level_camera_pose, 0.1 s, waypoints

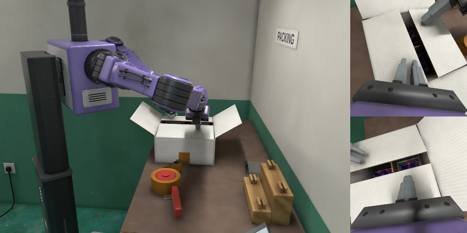R 105 447 1193, 11 78 61, 98 0 -17, 0. L -9 441 1312, 55 76 -35, -55 1 -84, 15. Base. Camera 601, 0 32 95, 100 -1 0
R526612548511578561598500483000 L498610578555576465445501416015 B500500500

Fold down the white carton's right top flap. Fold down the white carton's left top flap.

R526614548510579561599501483001 L499613575555576465446500416060
